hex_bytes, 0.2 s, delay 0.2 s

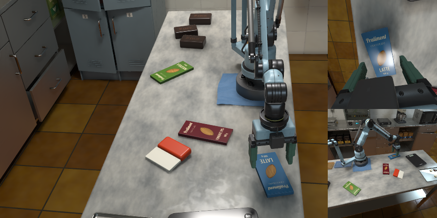R 208 799 855, 0 100 1, -100 0 -5, 85. Camera 1757, -5 58 81, 100 9 0

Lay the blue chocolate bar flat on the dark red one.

7FB7F981D7FD7FD7F1188
